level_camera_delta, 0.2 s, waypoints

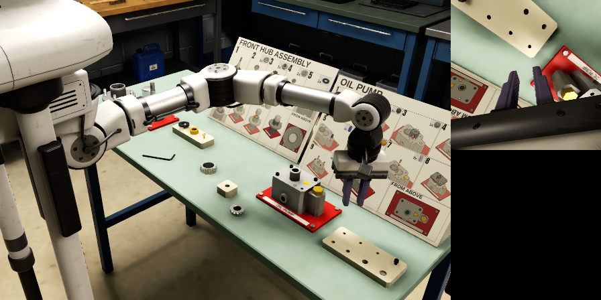R 298 618 821, 0 100 0, -100 0 -1, 22. Base. Camera 717, 0 51 86, 100 -1 0

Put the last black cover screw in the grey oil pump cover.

R518511459500449500500 B500500500
